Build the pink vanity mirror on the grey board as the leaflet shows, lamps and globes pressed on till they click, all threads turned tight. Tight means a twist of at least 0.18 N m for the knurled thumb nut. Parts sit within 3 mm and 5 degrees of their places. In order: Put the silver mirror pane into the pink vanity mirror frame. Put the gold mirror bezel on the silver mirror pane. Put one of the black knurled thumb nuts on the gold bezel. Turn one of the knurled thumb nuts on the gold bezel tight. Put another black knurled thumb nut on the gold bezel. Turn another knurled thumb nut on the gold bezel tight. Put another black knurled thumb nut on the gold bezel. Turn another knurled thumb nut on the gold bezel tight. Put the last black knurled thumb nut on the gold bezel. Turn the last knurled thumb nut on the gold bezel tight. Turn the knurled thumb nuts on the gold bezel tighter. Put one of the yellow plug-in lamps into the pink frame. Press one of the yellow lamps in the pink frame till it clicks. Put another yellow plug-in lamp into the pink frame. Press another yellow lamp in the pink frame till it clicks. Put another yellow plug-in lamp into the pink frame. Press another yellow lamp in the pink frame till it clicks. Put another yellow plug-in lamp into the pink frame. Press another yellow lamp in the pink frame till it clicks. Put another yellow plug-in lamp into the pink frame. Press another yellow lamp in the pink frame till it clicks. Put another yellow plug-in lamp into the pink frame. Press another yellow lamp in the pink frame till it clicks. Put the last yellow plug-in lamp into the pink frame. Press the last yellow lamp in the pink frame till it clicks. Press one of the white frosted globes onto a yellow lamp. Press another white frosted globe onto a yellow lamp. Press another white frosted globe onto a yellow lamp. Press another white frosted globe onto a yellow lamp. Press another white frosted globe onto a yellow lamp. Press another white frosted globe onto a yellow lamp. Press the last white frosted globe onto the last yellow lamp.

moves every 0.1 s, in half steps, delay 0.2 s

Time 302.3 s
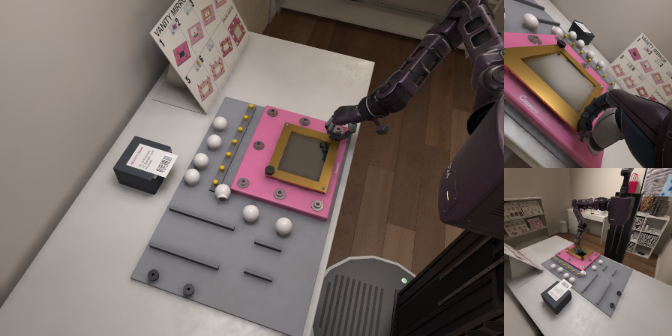C555 R572718435499600500404499526017t510525603i520554605m506556605r491536547l482536543e639639467

R497498495502524500500
R497498495502526500500t514533482i497485494
R497498495502522498500
hold
hold
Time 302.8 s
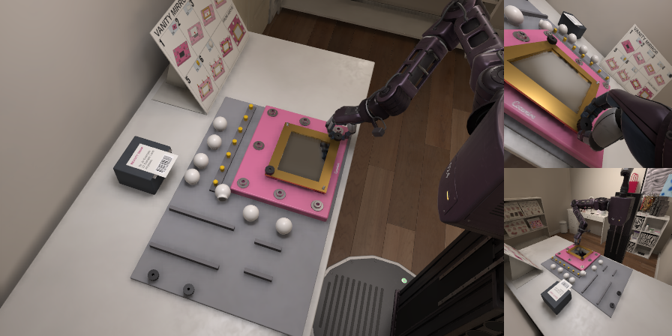C555 R572718435499600500407499538017t511525603i520555605m506556605r491536547l482536543e636640467

hold
R498500498500500500500
hold
hold
hold
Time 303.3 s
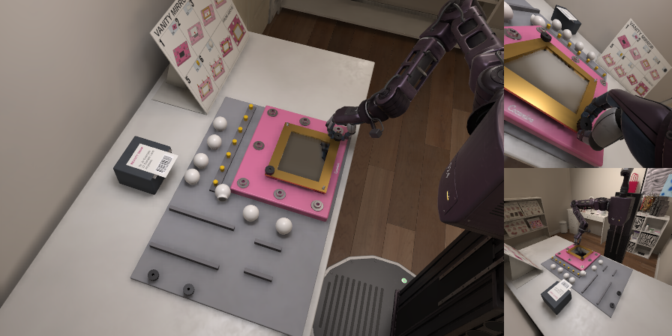C555 R572718435500600500410500544018t512525604i520555605m506556605r491536547l482536543e635640467

Rt509521492i498490497m499489496
Rt502504499i500498499m500498499
Rt500498500i500502500m500502500
Rt500497500i500504500m501504500
Rt501493500i500506500m500505500r500499501l500499501
Rt502493500i500506500m500506500r500500503l500500502
R500500500t501495500i500502500m500502500r500499504l500499503
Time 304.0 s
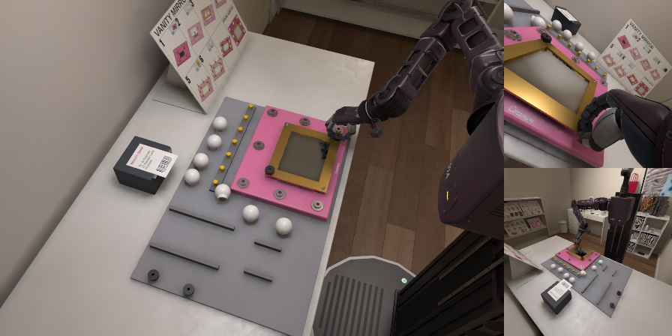C555 R572718435499600499410500544022t511523604i520557605m505558605r491536547l482536543e635640467

Rt501499500m500499500r500499502l501498505
Rr500498504
Rr500499504l500500502
Rr500499504l500500501
Rt500500501r500500502l500500501
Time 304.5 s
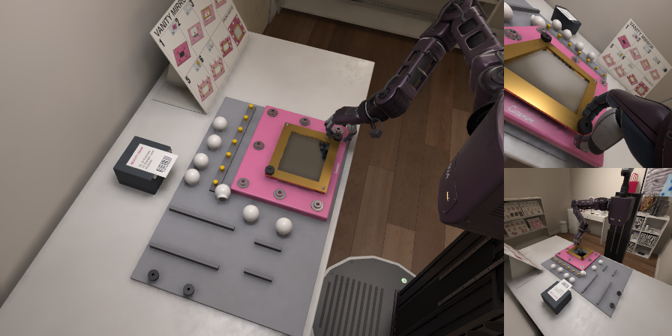C555 R572718435500600500410500544032t512517604i520561605m506561605r491534551l482533548e635640467

Rl501499502
hold
hold
hold
R498500500
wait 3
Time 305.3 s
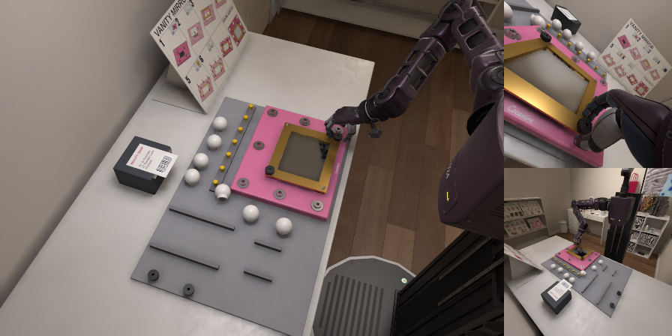C555 R572718435500600500410500544031t513517605i520561605m506561605r491534555l482533550e635640467

R498480498
R498462498
R498454498
R498460498
R498476498
hold
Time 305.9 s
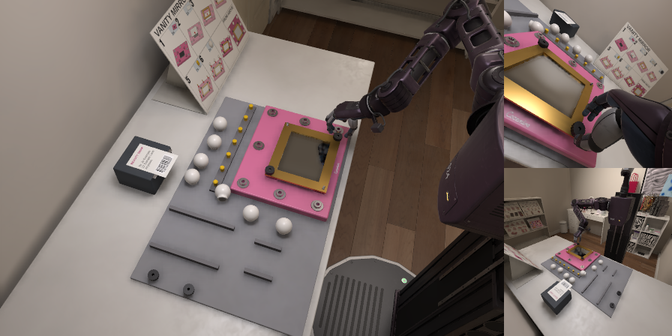C555 R572712435500600500410500544031t513517605i520561605m506561605r491534555l482533550e638638467

hold
hold
B500501504
B500504516
B501508532
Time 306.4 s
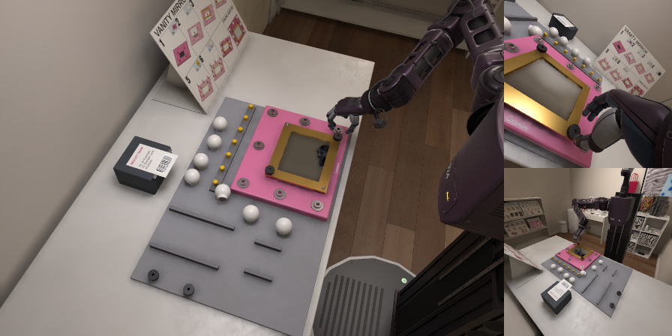C555 R572709435500600500410500544031t513517605i520561605m506561605r491534555l482533550e639637467

B502511547
B502514559
B501516566
B501517568
B501516565
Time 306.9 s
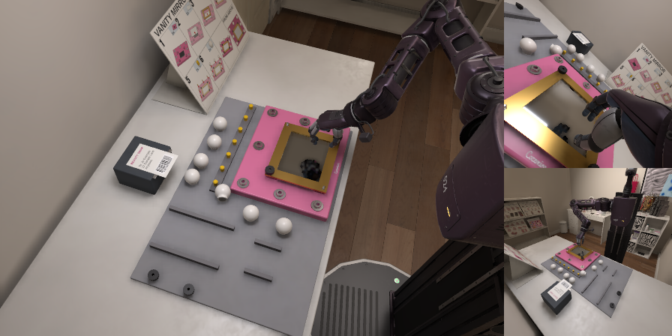C555 R556709420500600500404500529031t513517605i520561605m506561605r491534555l482533550e621638462

B501514557
B501511546
B501507531
B501503514
hold
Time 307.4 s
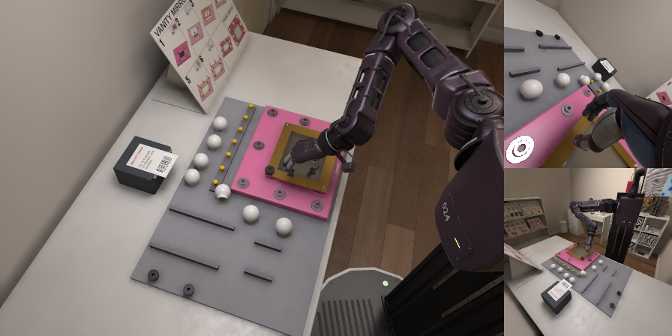C555 R540709395500600500400500509031t513517605i520561605m506561605r491534555l482533550e593637450

hold
hold
R501498496
hold
hold
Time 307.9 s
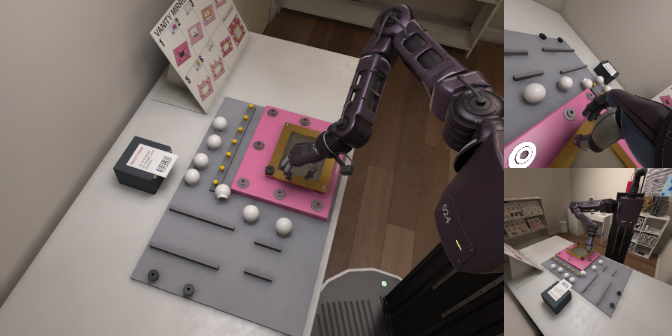C555 R539709394500600500400500508031t513517605i520561605m506561605r491534555l482533550e590637448

R483502481500502500500t500499500i500501501m500502501
R465504461500504500500
R444506441500506500500i500501500
R430508426500508500500t500499500
R424508419500508500500
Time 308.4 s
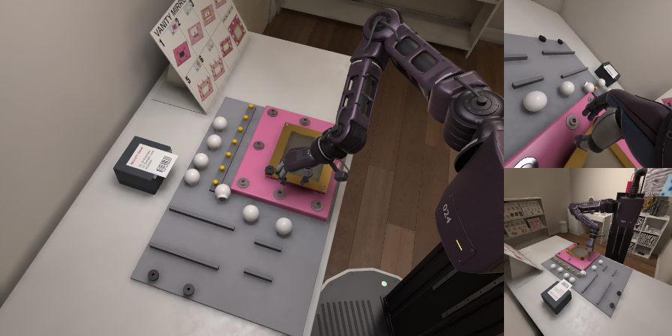C555 R535709389500600500400500510033t512517605i520562606m506563606r491534555l482533550e584639446

R422508418502508500500e394518425
R424508419500508500500e405514419
R424508417500508500500e414506417
R426508419500508500500e418490407
R426508419500508502500e421468400
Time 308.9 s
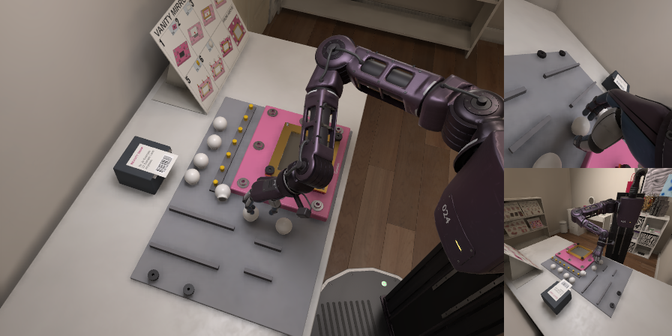C555 R514712368501600500401501517034t512516605i520562605m506563606r491534555l482533550e556645428

R423506421500508502500e434470398
R423506421502508502500e450496399
R426506419502508502500e463512404
R428508419500508500500e473518405
R427508421500508500500e480518401
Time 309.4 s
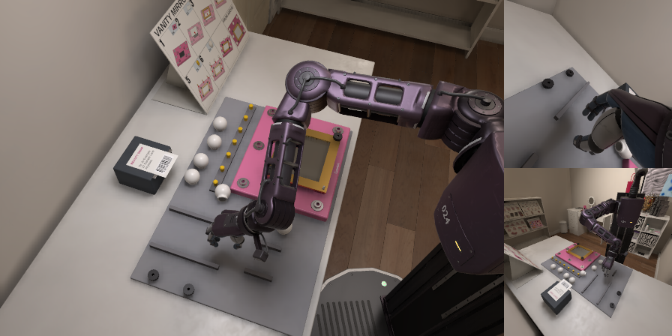C555 R493715347500600500403500525034t512516605i520563605m506563606r491534555l482533550e537641402

R429508424500506502500e486522398
R443506436500506502500
R460504454
R482502478500502502500
R495500495
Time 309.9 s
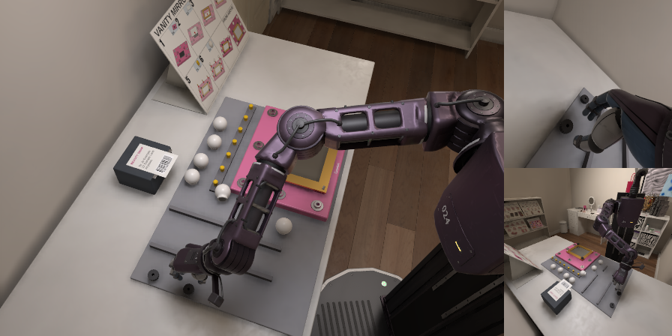C555 R475717328501600500405501531034t512516605i520563605m506563606r491534555l482533550e532646376

hold
R502500500
hold
R502500498
R502508498
R502520498
